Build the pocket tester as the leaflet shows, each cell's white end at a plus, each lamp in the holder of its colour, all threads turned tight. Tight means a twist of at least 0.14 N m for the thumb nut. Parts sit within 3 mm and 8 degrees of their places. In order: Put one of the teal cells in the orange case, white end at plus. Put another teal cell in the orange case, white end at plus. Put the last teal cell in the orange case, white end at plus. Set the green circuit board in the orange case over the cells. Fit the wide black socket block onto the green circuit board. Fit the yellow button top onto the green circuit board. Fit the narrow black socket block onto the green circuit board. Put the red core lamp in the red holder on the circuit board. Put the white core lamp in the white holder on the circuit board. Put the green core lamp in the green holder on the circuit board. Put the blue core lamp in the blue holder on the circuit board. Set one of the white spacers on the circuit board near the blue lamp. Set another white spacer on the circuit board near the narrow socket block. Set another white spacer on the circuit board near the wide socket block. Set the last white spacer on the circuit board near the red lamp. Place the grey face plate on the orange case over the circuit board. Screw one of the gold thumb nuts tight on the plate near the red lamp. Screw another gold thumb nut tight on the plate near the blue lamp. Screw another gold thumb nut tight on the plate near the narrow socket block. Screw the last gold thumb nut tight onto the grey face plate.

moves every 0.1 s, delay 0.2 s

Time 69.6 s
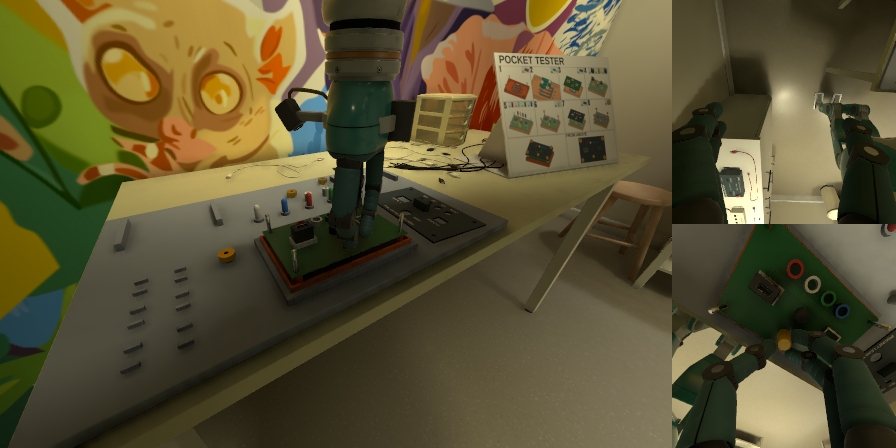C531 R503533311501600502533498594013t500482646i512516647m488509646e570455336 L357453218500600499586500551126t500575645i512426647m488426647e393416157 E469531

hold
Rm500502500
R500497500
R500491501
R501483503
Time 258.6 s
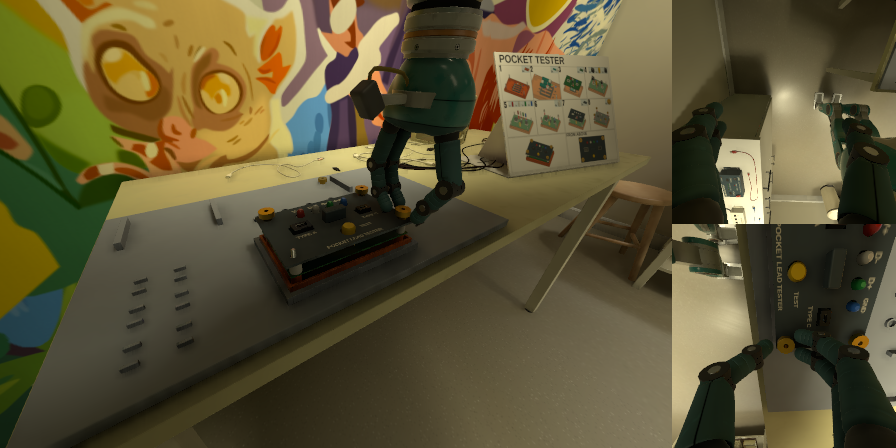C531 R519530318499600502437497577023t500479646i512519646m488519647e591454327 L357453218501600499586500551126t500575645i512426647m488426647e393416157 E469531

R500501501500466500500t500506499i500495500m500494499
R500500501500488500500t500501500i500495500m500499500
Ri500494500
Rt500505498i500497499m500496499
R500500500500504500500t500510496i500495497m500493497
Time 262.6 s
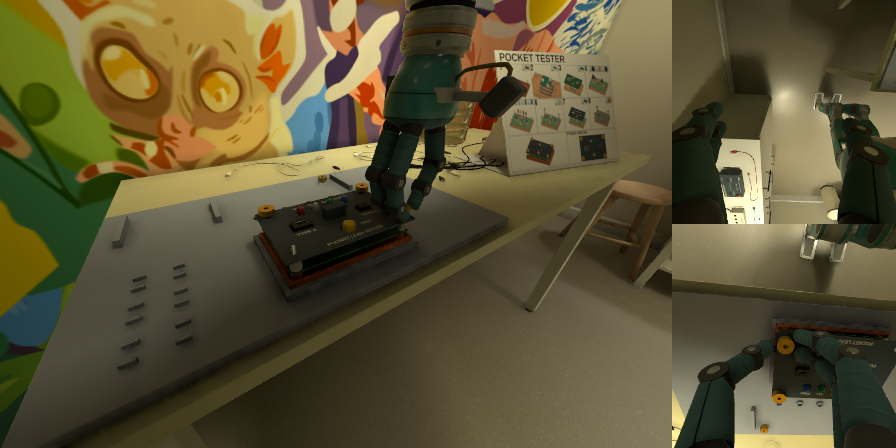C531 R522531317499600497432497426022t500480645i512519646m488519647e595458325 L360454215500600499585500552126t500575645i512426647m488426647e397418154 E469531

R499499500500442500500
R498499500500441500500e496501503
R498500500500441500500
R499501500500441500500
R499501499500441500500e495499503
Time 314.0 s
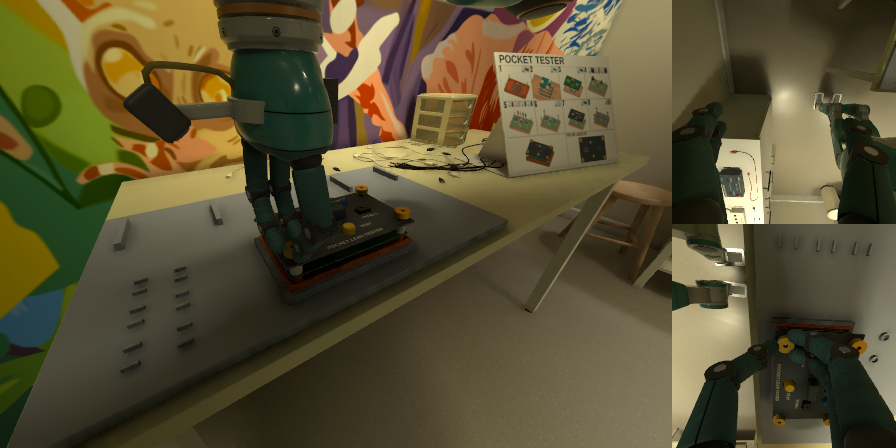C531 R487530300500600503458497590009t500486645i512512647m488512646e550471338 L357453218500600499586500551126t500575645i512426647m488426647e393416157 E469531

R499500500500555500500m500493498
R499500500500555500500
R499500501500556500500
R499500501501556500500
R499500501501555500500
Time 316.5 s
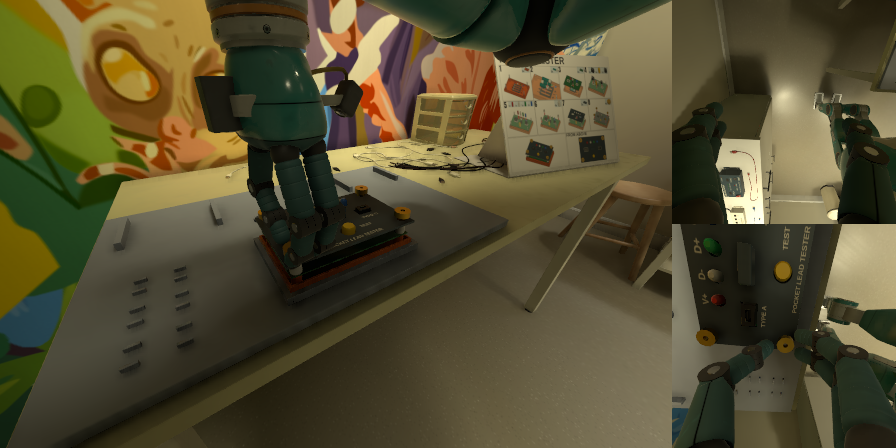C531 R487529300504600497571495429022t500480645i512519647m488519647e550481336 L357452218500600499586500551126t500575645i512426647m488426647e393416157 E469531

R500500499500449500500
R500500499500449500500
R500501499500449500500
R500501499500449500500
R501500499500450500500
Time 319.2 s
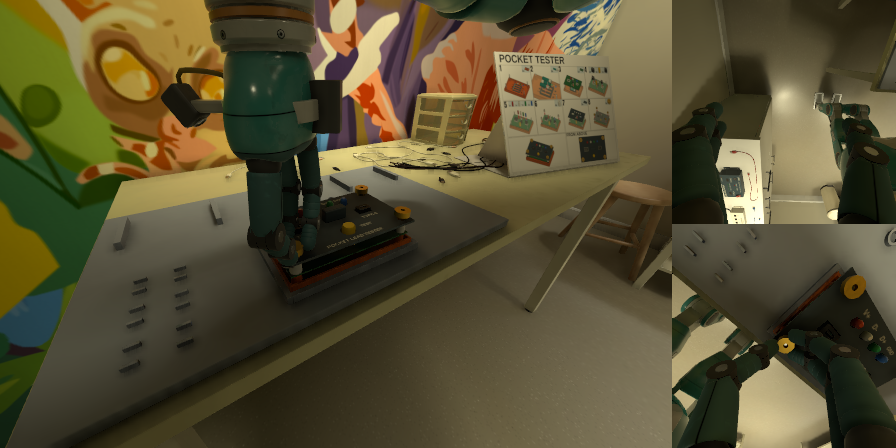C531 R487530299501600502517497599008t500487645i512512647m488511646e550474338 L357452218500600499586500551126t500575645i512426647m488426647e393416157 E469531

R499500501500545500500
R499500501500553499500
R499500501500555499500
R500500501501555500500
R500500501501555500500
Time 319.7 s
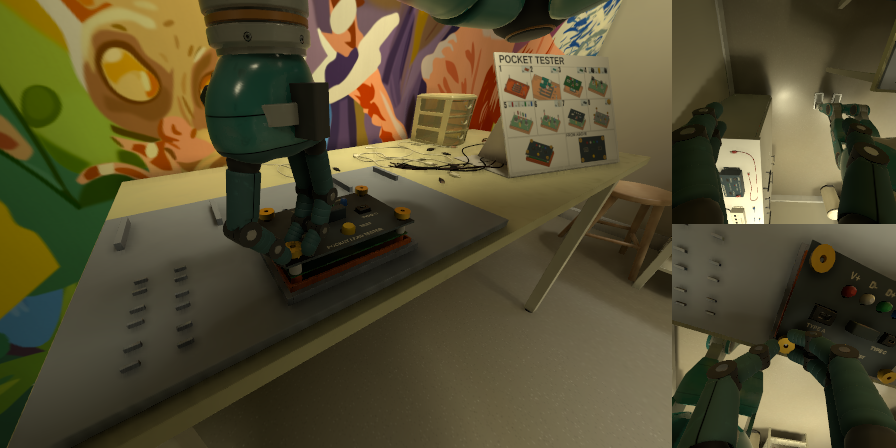C531 R487530300503600501567497574007t500487645i512512647m488511646e549476337 L357453218500600499586500551126t500575645i512426647m488426647e393416157 E469531

R500500501500555500500e502504499
R500500501500556500500
R501500501500556500500
R501500501500554500500
R501500501500547500500
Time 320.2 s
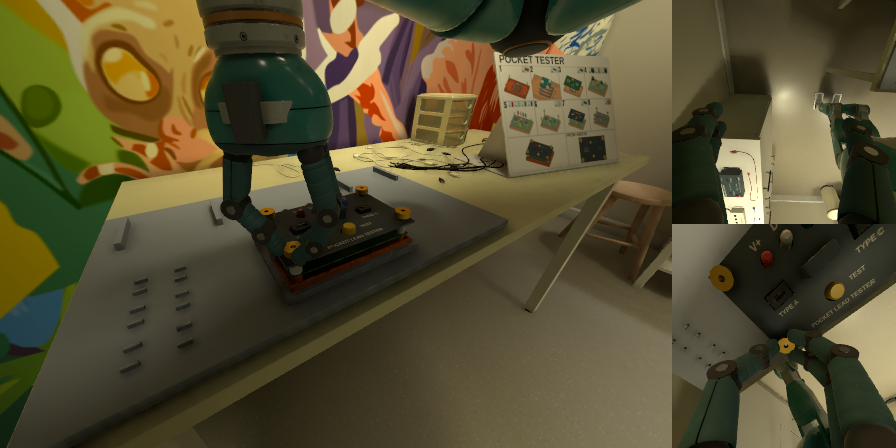C531 R487530300504600499598496479007t500487645i512512647m488511646e549479336 L357453218500600499586500551126t500575645i512426647m488426647e393416157 E469531

R501500501500540500500
R501500500500533500500
R501500500500526500500
R500500499500515500500
R499500499
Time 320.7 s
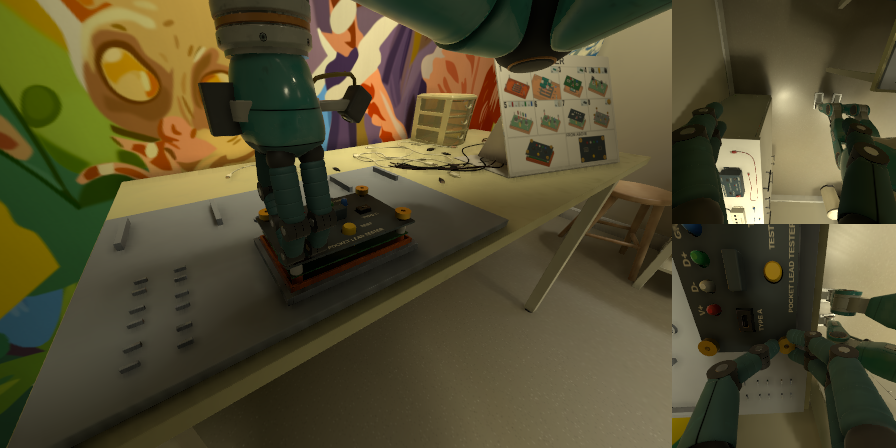C531 R487530301502600496550496413007t500487645i512511646m488512647e552483335 L357453218500600499586500551126t500575645i512426647m488426647e393416157 E469531

hold
R499500499500500500500
hold
Rt500517492i500489495m500485494
Rt500506497i500496498m500495498
Rt500499500i500501500m500501500
Rt500498500i500502500m500502500
Rt500497500i500503500m500502500
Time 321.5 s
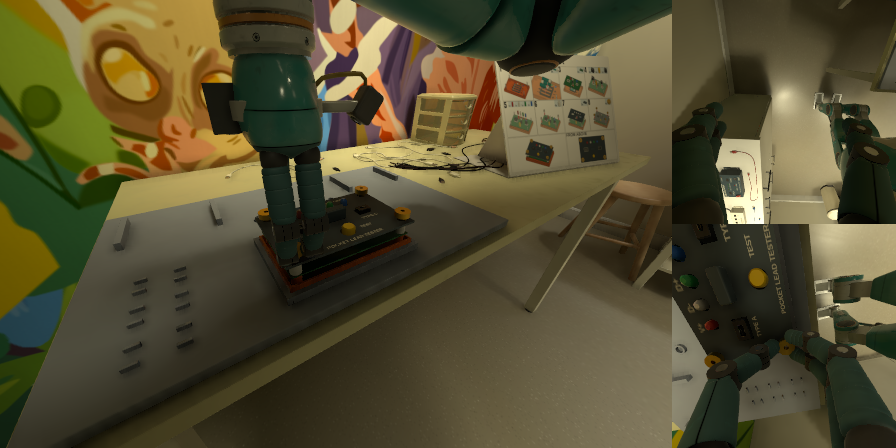C531 R487530301502600496537496407008t500486645i512509646m488514647e552483335 L357453218500600499586500551126t500575645i512426647m488426647e393416157 E469531

Rt500496500i500504500m500503500
Rt500494500i500508500m500505499
Rt500494500i500508500
Rt500494500m500502499
Ri500502500
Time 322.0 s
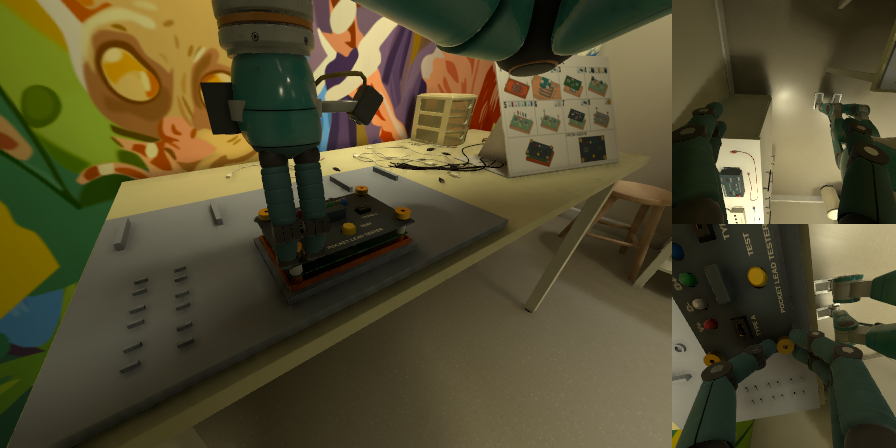C531 R487530300502600496537496407017t500482645i512515646m488518647e552483335 L357453218500600499586500551126t500575645i512426647m488426647e393416157 E469531

hold
R500497500
R500493500t500492500i500506500m500506500e499492502
R500486500t500487500i500514500m500515500e498482505
R501479499i500515500m500515500e498475506
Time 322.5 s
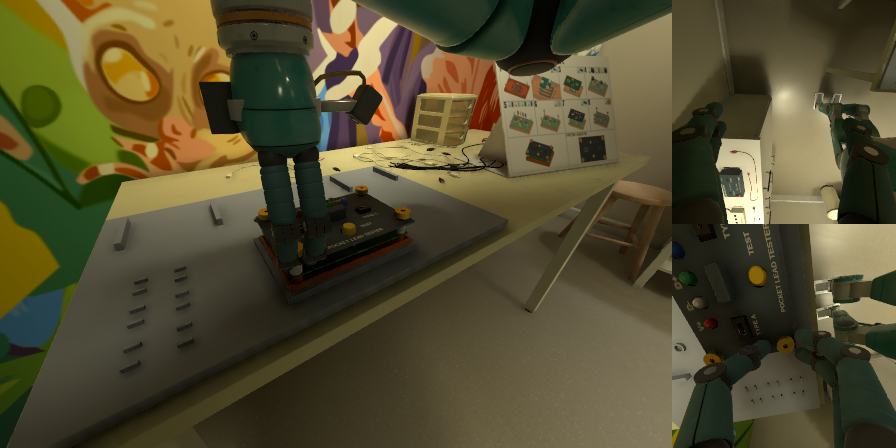C531 R487529300502600496538496407027t500476645i512520646m488520646e552482336 L357453218500600499586500551126t500575645i512426647m488426647e393416157 E469531

R502468496i500510500e496473506
R504458493e495464505
R507455489501500500500e495459504
R508458486e495465502
R508470486501500500500
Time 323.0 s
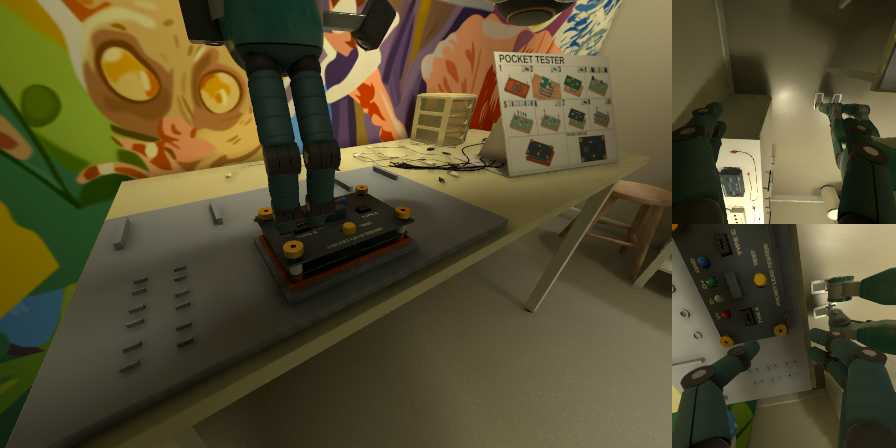C531 R488512298502600497537497407054t500464645i512535646m488535646e550464339 L357452218500600499586500551126t500575645i512426647m488426647e393416157 E469531

R507482489
R505492492500500500500
R503496495
R501499498500500500500
hold
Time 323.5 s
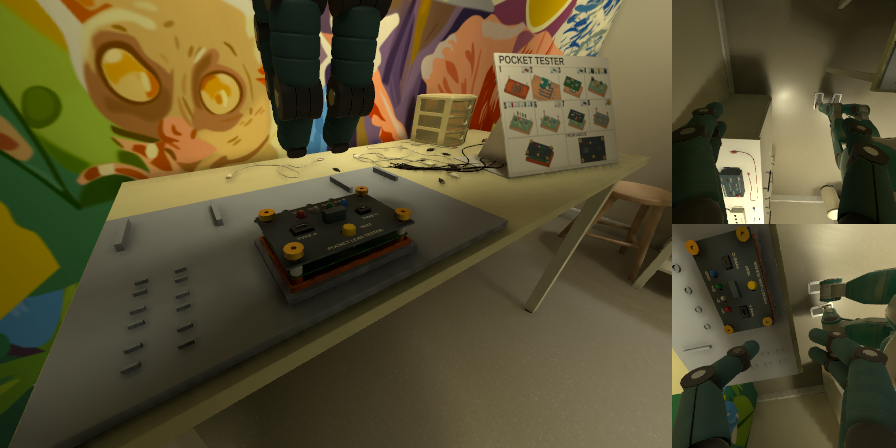C531 R492501293501600499537499407055t500464645i512535646m488535646e548458339 L357453218500600499586500551126t500575645i512426647m488426647e393416157 E469531

hold
hold
hold
hold
hold
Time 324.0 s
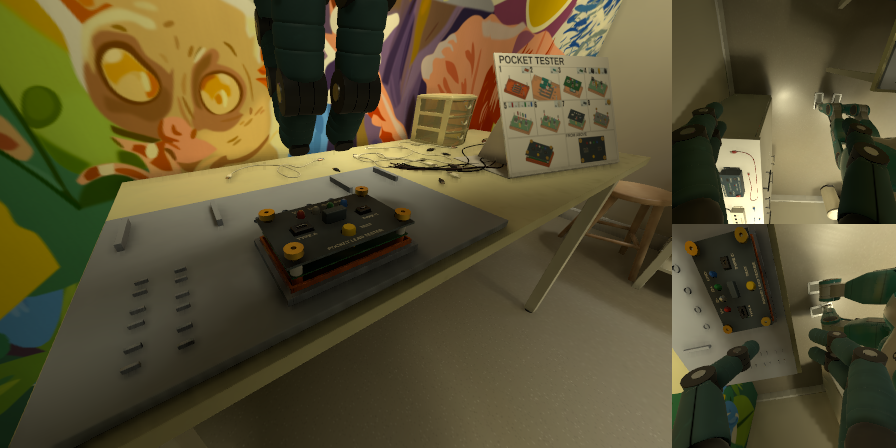C531 R492501292501600499537499407055t500464645i512535646m488535646e548457339 L357453218500600499586500551126t500575645i512426647m488426647e393416157 E469531

hold
hold
hold
hold
hold
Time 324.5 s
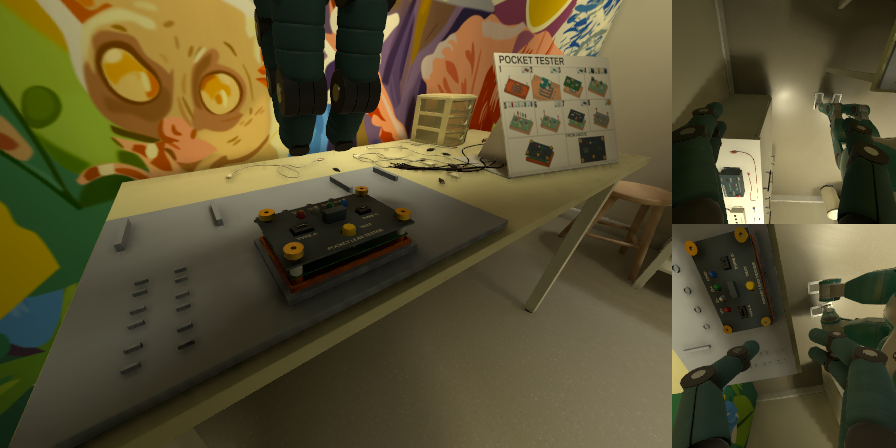C531 R492501292501600499537499407055t500464645i512535646m488535646e548457339 L357453218500600499586500551126t500575645i512426647m488426647e393416157 E469531

done
